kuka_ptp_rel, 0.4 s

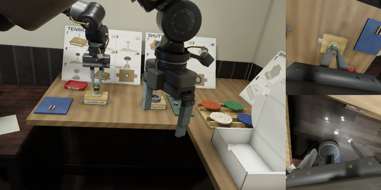R joints 132 21 -128 88 -71 39 151, 566 -238 217, 0 0 -100, 0 -100 0, 110. L joints 115 20 -131 70 -67 33 21, 639 285 93, 0 0 -100, -88 47 0, 20. Torso joints 669. Camera 268 -554 462, 55 73 -41, 82 -56 10

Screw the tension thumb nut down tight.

L: PTP_REL {A1 0.15, A2 -0.25, A3 -0.59, A4 0.00, A5 0.46, A6 0.36, A7 -45.82}
L: GRIP(13.9)
